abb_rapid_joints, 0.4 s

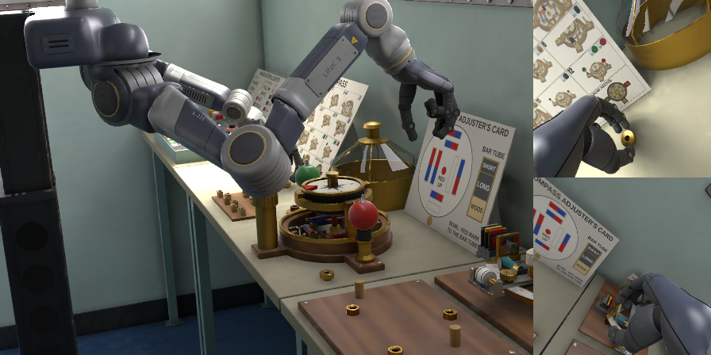R joints 53 75 -44 81 55 -94 8, 573 -372 285, 0 -1 -100, 100 0 0, 34, tips 15 22 124, 24 71 125, 6 72 125, -10 40 66, -21 39 59. L joints 69 84 -115 90 57 -33 42, 528 357 27, 0 0 -100, -100 -1 0, 27, tips 15 -26 124, 24 -68 125, 7 -69 125, -10 -40 65, -22 -39 59. Torso joints 612. Base. Camera -53 -1599 588, 25 93 -26, 96 -28 -6
T_ROB_R: MoveAbsJ [52.7,75.1,-43.6,80.9,54.6,-93.9,8.0], vmax, fine, tool0;
T_ROB_R: g_MoveTo 34.0;
T_ROB_R: Set_thumb [15.2,22.4,124.1];
T_ROB_R: Set_index [23.8,71.3,125.1];
T_ROB_R: Set_middle [6.4,71.5,125.3];
T_ROB_R: Set_ring [-9.9,39.9,66.0];
T_ROB_R: Set_little [-21.2,39.5,59.4];
T_ROB_L: MoveAbsJ [69.4,83.9,-114.9,89.7,57.3,-33.4,41.5], vmax, fine, tool0;
T_ROB_L: g_MoveTo 26.9;
T_ROB_L: Set_thumb [15.5,-26.4,123.8];
T_ROB_L: Set_index [23.7,-67.9,125.2];
T_ROB_L: Set_middle [6.5,-68.7,124.9];
T_ROB_L: Set_ring [-9.8,-40.1,65.4];
T_ROB_L: Set_little [-21.5,-39.4,59.0];
Set_torso [611.8];
Set_base [0.0,0.0,0.0];

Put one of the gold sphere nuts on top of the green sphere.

T_ROB_R: g_MoveTo 34.2;
T_ROB_R: Set_thumb [15.4,22.7,124.2];
T_ROB_R: Set_index [23.8,71.3,125.0];
T_ROB_R: Set_middle [6.4,71.6,125.2];
T_ROB_R: Set_ring [-9.9,39.9,65.9];
T_ROB_R: Set_little [-20.9,39.5,59.5];
T_ROB_L: MoveAbsJ [69.1,82.4,-115.3,88.6,55.9,-32.9,41.7], vmax, fine, tool0;
T_ROB_L: g_MoveTo 32.0;
T_ROB_L: Set_thumb [14.7,-25.6,124.6];
T_ROB_L: Set_index [23.4,-69.4,125.0];
T_ROB_L: Set_middle [6.5,-68.7,125.3];
T_ROB_L: Set_ring [-10.0,-40.1,66.2];
T_ROB_L: Set_little [-21.5,-39.3,59.8];
Set_base [0.1,0.1,0.0];
